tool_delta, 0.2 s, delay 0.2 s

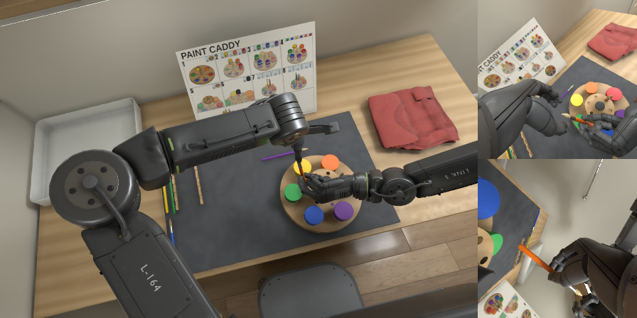R 102 693 239, -66 36 65, -73 -11 -68, 5, tips 12 30 105, 20 47 106, 5 48 106, -8 35 50, -18 34 45. L 79 606 278, 19 92 -34, 1 -35 -94, 35, tips 12 -15 104, 20 -63 106, 5 -63 105, -8 -34 55, -18 -33 50. Base. Camera 894, -8 91 40, 100 9 0

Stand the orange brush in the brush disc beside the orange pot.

R500500500500500500495t501508498i499496498m500497499r500499501l500500500 L498499533499506500484t500492500i500510500m500509500r500500500l500500499 B500500500
